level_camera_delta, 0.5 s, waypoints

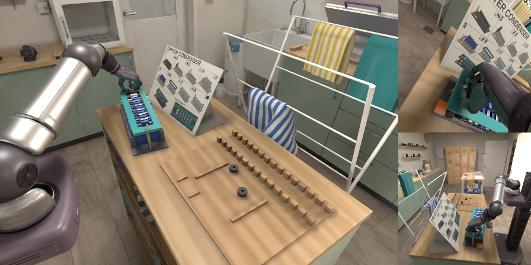R -319 536 1060, 0 100 0, 93 0 38, 9, tips 18 30 107, 18 62 108, 6 44 64, -10 42 57, -22 41 52. Base. Camera 639, 0 59 81, 100 0 0

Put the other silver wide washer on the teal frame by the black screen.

R500499500500500500502t500497501i500502500m500500500r500500500l501499501 B500500500
